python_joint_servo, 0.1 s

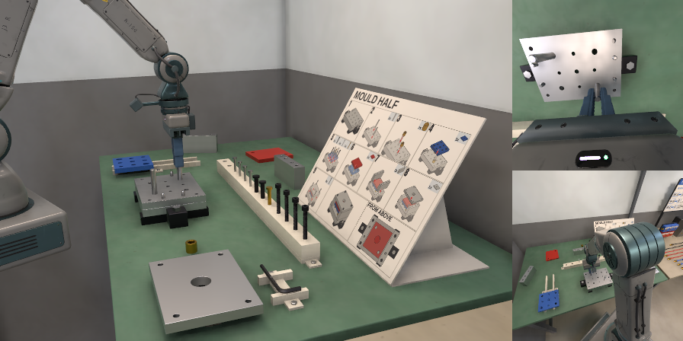R joints 12 18 -8 121 4 41 2, 449 -135 949, 0 0 -100, 42 91 0, 11. Torso joints 509. Base. Camera -189 -1102 1263, 65 70 -29, 73 -68 -3
arm.servo_j([0.204, 0.312, -0.148, 2.110, 0.067, 0.720, 0.035])
arm.gripper.move(0.011)
torso.move(0.509)
base.move(0.000, 0.000, 0.000)

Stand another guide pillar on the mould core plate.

arm.servo_j([0.197, 0.316, -0.152, 2.107, 0.058, 0.724, 0.046])
arm.gripper.move(0.027)
base.move(0.000, 0.000, -0.001)
